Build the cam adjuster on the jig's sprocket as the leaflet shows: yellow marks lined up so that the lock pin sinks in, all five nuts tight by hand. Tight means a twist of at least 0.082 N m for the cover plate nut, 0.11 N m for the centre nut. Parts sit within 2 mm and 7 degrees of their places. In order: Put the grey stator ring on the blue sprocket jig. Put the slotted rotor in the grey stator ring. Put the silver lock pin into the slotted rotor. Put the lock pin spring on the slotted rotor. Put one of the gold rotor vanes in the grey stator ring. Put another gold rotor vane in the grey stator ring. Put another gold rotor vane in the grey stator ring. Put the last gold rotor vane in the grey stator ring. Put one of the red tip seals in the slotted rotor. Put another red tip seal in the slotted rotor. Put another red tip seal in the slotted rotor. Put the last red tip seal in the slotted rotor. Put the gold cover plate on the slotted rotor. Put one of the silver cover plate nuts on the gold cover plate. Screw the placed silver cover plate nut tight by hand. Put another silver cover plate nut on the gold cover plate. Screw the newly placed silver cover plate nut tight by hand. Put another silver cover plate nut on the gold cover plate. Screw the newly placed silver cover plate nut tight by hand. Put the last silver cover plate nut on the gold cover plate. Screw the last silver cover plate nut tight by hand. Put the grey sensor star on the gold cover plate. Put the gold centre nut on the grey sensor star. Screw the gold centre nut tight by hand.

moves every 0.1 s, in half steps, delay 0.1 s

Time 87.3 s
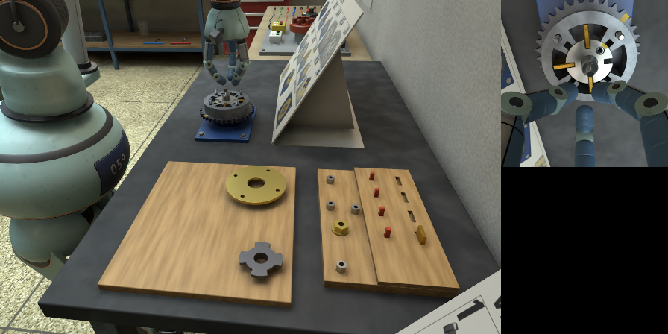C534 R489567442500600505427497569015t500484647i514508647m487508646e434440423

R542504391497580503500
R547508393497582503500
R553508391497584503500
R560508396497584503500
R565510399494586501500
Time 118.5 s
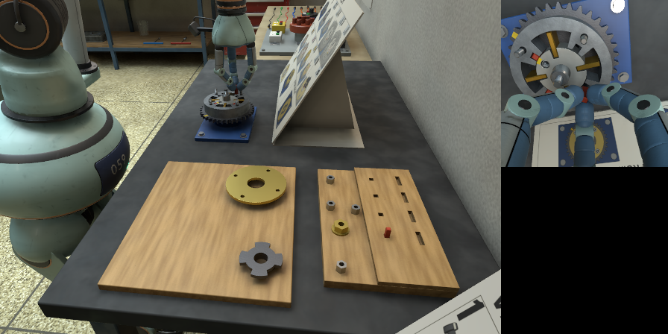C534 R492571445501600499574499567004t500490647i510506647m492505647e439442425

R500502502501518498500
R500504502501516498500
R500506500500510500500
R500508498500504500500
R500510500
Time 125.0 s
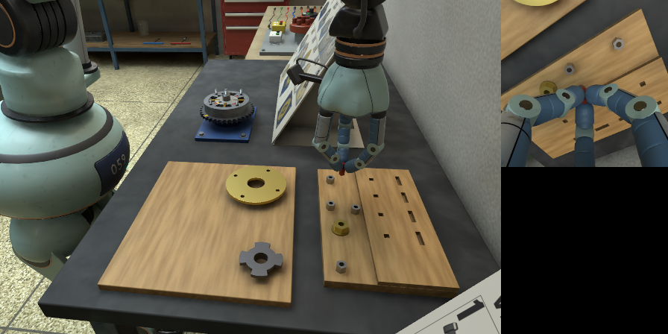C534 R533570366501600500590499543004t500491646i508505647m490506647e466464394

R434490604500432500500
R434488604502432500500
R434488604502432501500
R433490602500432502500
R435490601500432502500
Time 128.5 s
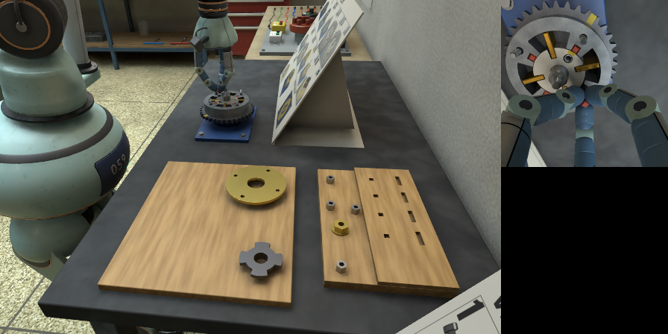C534 R482571446499600502432498574004t500491646i508504647m490506647e434440424

hold
hold
R500506500499500502500
R500512498495500503500
R500512498
R500510500
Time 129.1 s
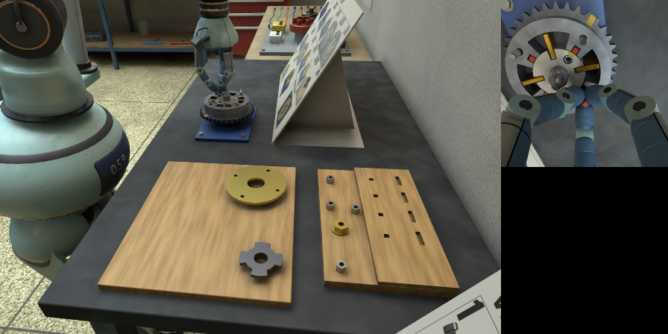C534 R482572446498600501432498574004t500491646i508504647m490506647e435440425

R500508500
hold
R500502500
Rt500501500i496499498m504497498
hold
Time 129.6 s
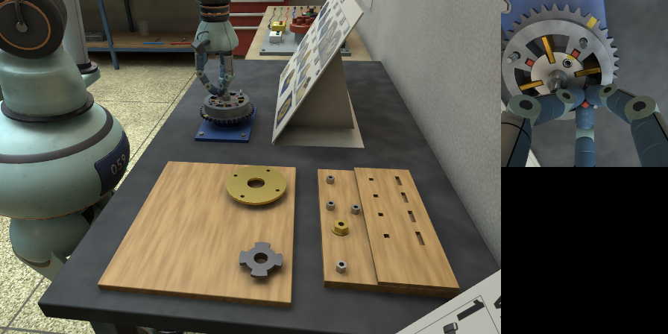C534 R482574446498600500432498574004t500491646i508504647m490506647e436441425

hold
Ri498500499m502499499
Rt500500499i500500501m500501500
Rt500498500i502501500m498501500
Rt500495500i504502500m496502500
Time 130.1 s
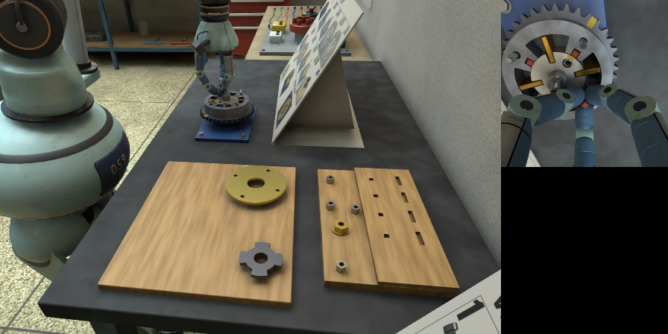C534 R481574446498600500432499574004t500491646i508505647m489506647e436441425

hold
Rm499501500
Rt500495501
hold
R502492500t500482502i511506500m492505500
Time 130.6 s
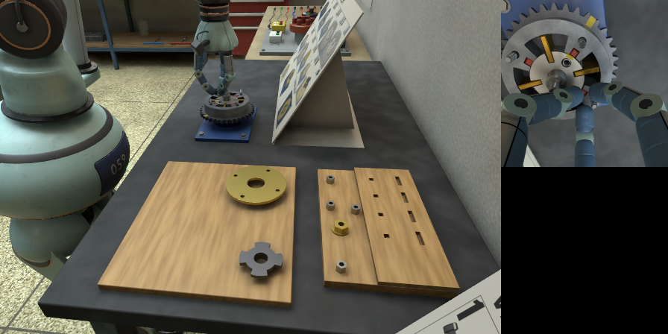C534 R481574446498600500432499574010t500490645i512507647m486508647e436441425

R501478498t500466501i520512499m481511499
R503468495t500460499i521512499m480511499
R508464490t500461500
R517468484t500468501m493504500
R516470482500500498500t500502502
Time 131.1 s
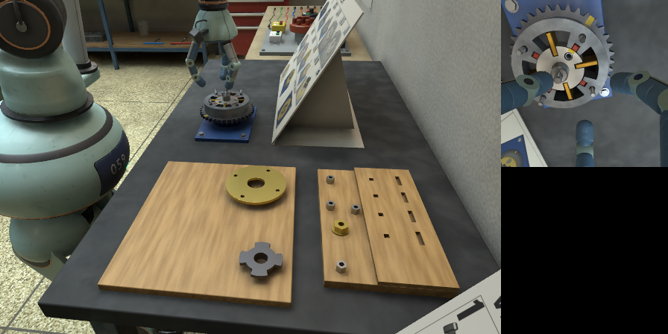C534 R482568446498600500432499574064t500453644i532518647m468519646e431439423

R514478482499500496500t500513502
R514488480t500515502
R513498485
R508504492
R501506498
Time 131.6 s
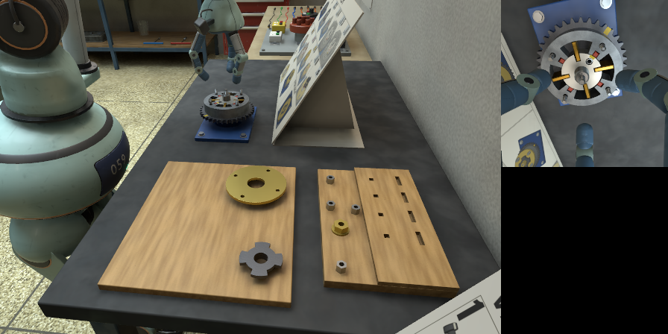C534 R486563441500600500433500574064t500459646i535520646m466520647e429438421

hold
hold
hold
R495498505500480500500t500494500i505503500m495503500
R488496509502456500500t500482500i516509500m484509500
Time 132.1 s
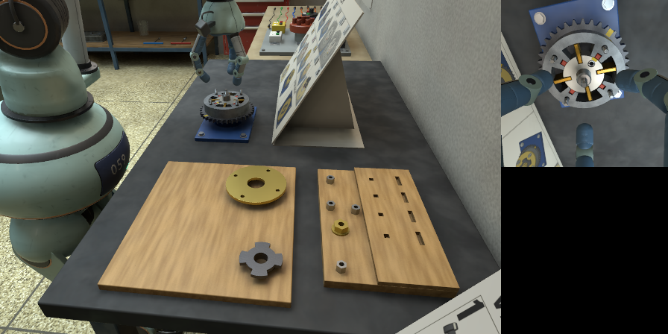C534 R486564441500600500431500573064t500460647i535520646m465520647e429438421

R480506511502434500500t500481500i517510500m483510500
R476522512500422500500m488507500
R478536513500428500500
R484538510502446500500
R489528505502468500500
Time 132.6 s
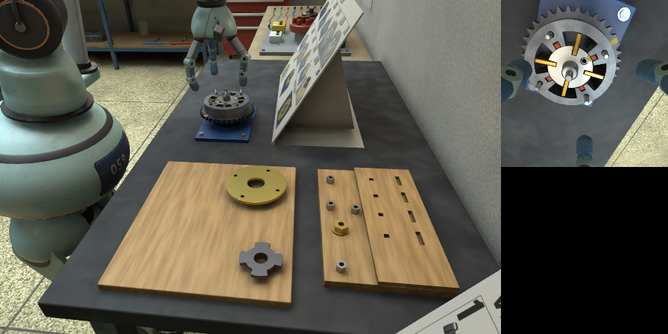C534 R481568443500600500403500525103t500440647i552530647m449530647e430438422

R496514501
hold
R500502500
hold
hold
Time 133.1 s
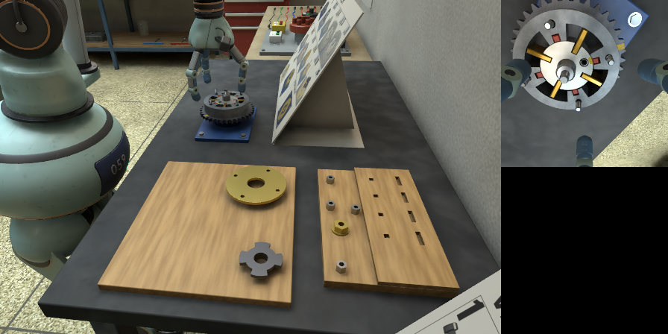C534 R480572444500600500401500511103t500440647i552530646m449530647e432439423

R500508500
R500516500
R500518500
R500516500
R500510498
R500504498
